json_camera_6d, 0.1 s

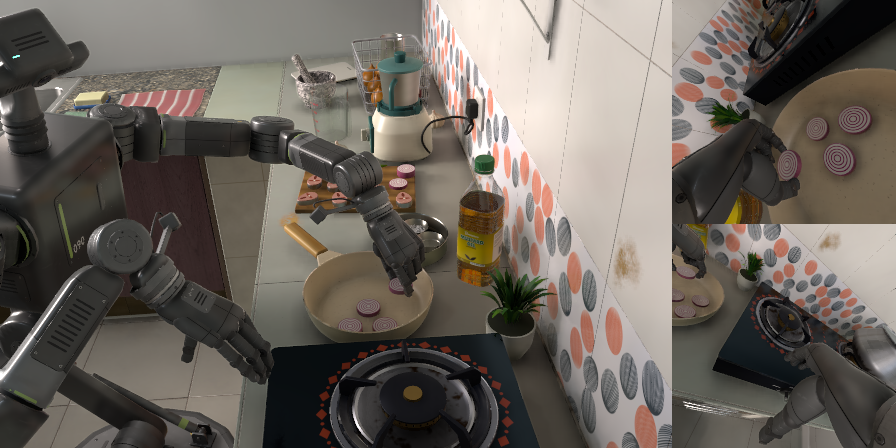R -154 190 918, 7 84 54, 98 6 -20, 96, tips 15 -12 123, 21 106 124, 4 106 125, -13 107 122, -28 104 102. L 122 112 1237, 25 76 60, -44 -46 77, 26, tips 15 -18 124, 15 -74 125, 7 -44 70, -10 -41 62, -21 -39 56. Base. Camera 1631, -7 -84 -54
{"right": {"position": [-0.154, 0.190, 0.918], "rotation": [0.201, -0.544, 0.814, 0.977, 0.056, -0.204], "gripper": 0.096, "thumb": [0.015, -0.012, 0.123], "index": [0.021, 0.106, 0.124], "middle": [0.004, 0.106, 0.125], "ring": [-0.013, 0.107, 0.122], "little": [-0.028, 0.104, 0.102]}, "left": {"position": [0.122, 0.112, 1.237], "rotation": [-0.863, 0.457, -0.216, -0.439, -0.465, 0.769], "gripper": 0.026, "thumb": [0.015, -0.018, 0.124], "index": [0.015, -0.074, 0.125], "middle": [0.007, -0.044, 0.070], "ring": [-0.010, -0.041, 0.062], "little": [-0.021, -0.039, 0.056]}, "base": [0.000, 0.000, 0.000]}

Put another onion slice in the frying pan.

{"right": {"position": [-0.154, 0.190, 0.919], "rotation": [0.202, -0.543, 0.815, 0.977, 0.056, -0.204], "gripper": 0.096, "thumb": [0.015, -0.012, 0.123], "index": [0.021, 0.106, 0.124], "middle": [0.004, 0.106, 0.125], "ring": [-0.013, 0.107, 0.122], "little": [-0.028, 0.104, 0.102]}, "left": {"position": [0.123, 0.145, 1.241], "rotation": [-0.878, 0.440, -0.188, -0.404, -0.472, 0.783], "gripper": 0.011, "thumb": [0.016, -0.021, 0.123], "index": [0.016, -0.070, 0.125], "middle": [0.007, -0.044, 0.071], "ring": [-0.010, -0.041, 0.062], "little": [-0.021, -0.039, 0.056]}, "base": [0.000, 0.000, 0.000]}
